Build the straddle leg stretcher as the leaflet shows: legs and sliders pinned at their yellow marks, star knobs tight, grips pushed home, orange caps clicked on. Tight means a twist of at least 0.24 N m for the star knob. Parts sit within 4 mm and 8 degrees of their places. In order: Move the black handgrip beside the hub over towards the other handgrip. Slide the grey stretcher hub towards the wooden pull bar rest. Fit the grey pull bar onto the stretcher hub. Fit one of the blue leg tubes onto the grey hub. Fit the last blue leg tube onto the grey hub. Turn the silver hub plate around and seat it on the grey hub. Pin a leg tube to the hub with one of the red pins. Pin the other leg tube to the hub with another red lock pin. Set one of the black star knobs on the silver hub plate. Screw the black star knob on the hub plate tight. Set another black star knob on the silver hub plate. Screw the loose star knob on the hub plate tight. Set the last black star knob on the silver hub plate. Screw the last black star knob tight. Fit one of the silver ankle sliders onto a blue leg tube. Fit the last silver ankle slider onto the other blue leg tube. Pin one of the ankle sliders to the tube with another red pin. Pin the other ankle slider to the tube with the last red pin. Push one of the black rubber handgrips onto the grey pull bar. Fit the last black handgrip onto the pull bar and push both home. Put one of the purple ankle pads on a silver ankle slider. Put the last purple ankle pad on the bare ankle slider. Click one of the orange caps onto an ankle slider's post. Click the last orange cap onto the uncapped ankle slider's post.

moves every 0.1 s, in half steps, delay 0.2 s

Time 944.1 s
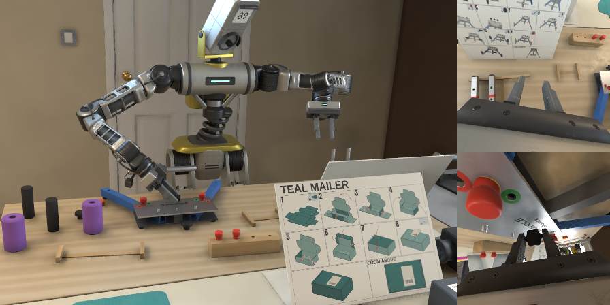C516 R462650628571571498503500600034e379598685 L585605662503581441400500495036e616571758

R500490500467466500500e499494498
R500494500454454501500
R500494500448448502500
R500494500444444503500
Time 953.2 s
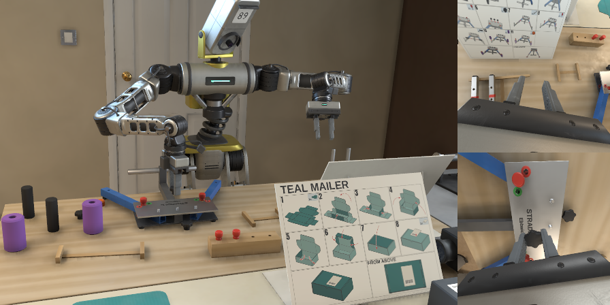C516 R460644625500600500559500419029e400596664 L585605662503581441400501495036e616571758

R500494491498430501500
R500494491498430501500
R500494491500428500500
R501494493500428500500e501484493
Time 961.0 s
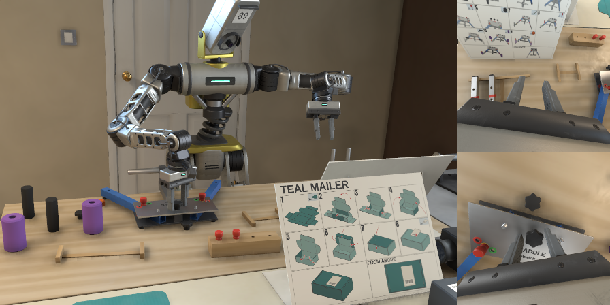C516 R463653616499600501448501414043e410604663 L585605662503581441400500495036e616571758

R502500499501390497500
R499498498501388497500
R500500500499388498500
R502500499499388498500
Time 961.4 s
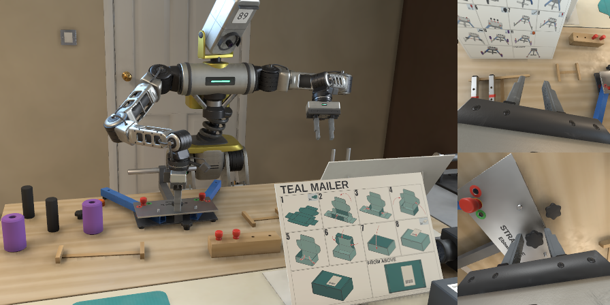C516 R463653616499600501528501404043e408600662 L585605662503581441400500495036e616571758

R500500500500414500500
R500500500500458500500
R500500500
hold
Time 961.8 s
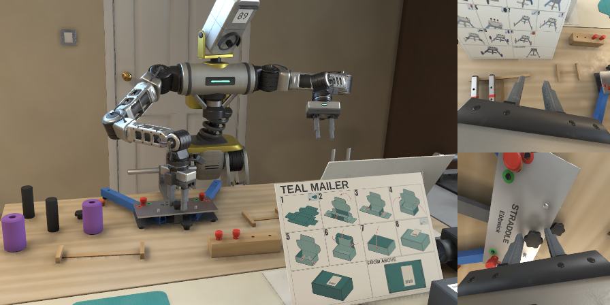C516 R464653616500600500583500444043e408598661 L585605662503581441400500495036e616571758

hold
hold
R497500499499500498482
hold
hold
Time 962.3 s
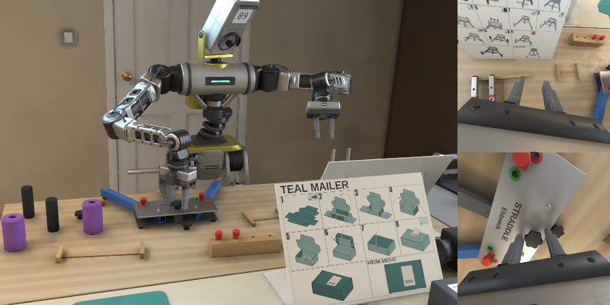C516 R463653616500600500584500446043e407598662 L585605662503581441400500495036e616571758

hold
R500498500500508500500
R500498500500548500500
R500498500500590500500
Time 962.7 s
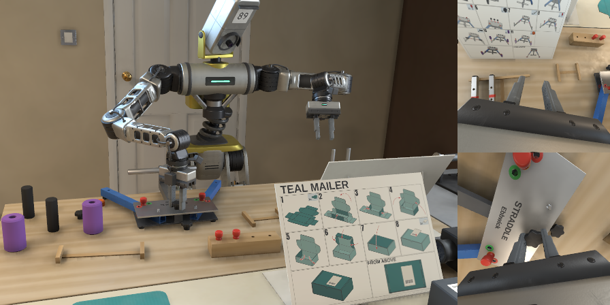C516 R463653616501600499584499445029e407598662 L585605662503581441400500495036e616571758

R500498500502610499500
R500498500502614499500
R500498500500616500500
R500498500500616500500e506510504
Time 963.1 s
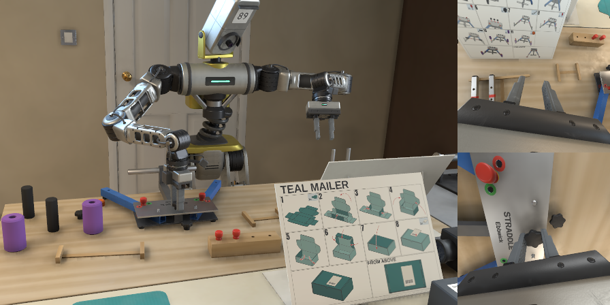C516 R463653616500600500533500406029e408601663 L585605662503581441400500495036e616571758

R500498500500614500500
R500498500500614500500
R500498500500616500500
R500498500500616500500
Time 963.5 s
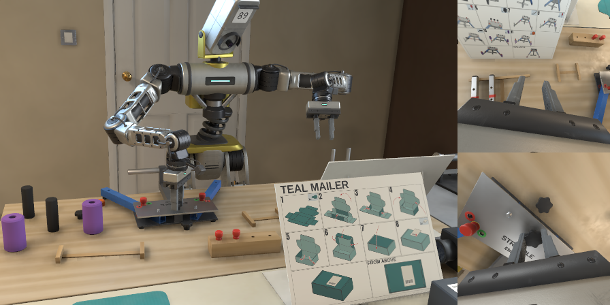C516 R463653616500600500450500413029e410605664 L585605662503581441400500495036e616571758

R500498500499614498500
R500498500499614498500
R500498500500616500500
R500498500500616500500e511516506
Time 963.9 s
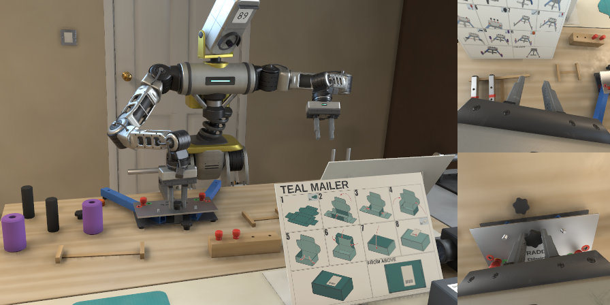C516 R463653616500600500402500481029e412609666 L585605662503581441400500495036e616571758

R500498500500614500500
R500498500500614500500
R500498500500614500500
R500498500500616500500
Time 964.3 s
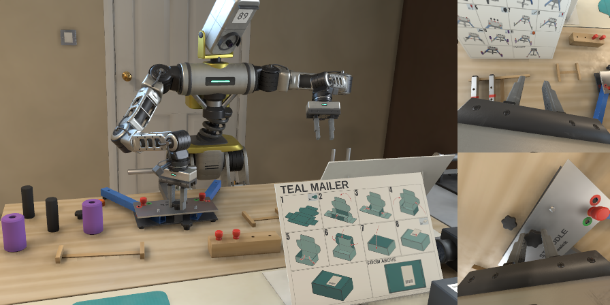C516 R463654616500600500421500562029e415613668 L585605662503581441400500495036e616571758

R500498500498616501500
R500498500498606501500
R500498500500566500500
R500496500500524500500
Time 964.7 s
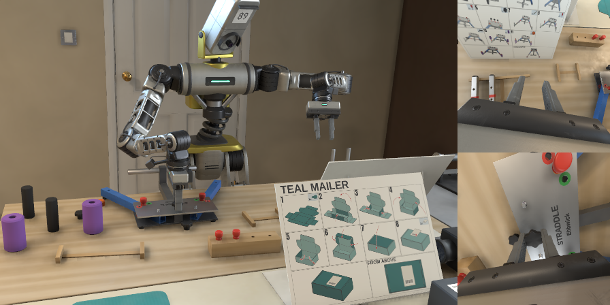C516 R463654616500600500485500599029e419617670 L585605662503581441400501495036e616571758

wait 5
R500494500
hold
hold
R498492501500500500514
hold
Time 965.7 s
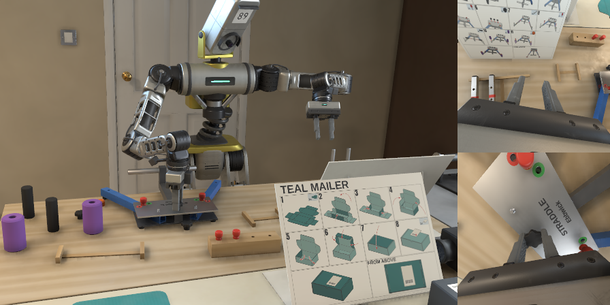C516 R463654616500600500515500599029e422619671 L585605662503581441400500495036e616571758

hold
R500502500500500500500
R500504500500474500500e489492496
R501502502500428500500
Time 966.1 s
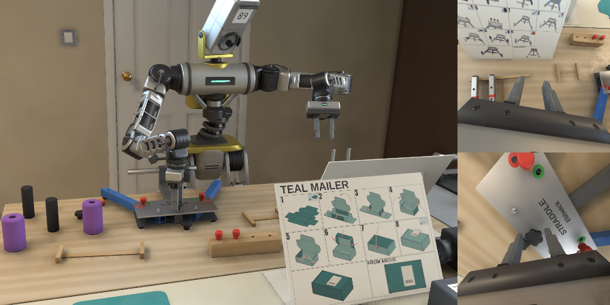C516 R463652616500600500515500599043e421619671 L585605662503581441400500495036e616571758

R501500502500396500500
R500502500500384500500
R502502499500382500500
R502500499500384500500
